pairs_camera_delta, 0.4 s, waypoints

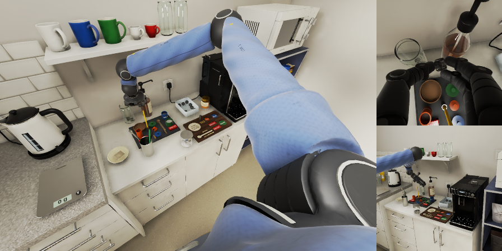R -334 -143 965, -21 15 97, 94 -24 24, 14, tips 0 -20 176, 15 21 178, -15 13 176. Base. Head -34 44. Camera 743, 0 -72 -69

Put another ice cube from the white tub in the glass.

position x=-89 y=-21 z=-2 rotation rx=+4.7 ry=-1.1 rz=+1.3 grip=-14 thumb thumb_x=+0 thumb_y=+6 thumb_z=-2 index index_x=+0 index_y=-9 index_z=-3 middle middle_x=+0 middle_y=+0 middle_z=+0 | base forward=+0 left=+0 turn_left=+0.0 | head pan=+1.0 tilt=-0.3
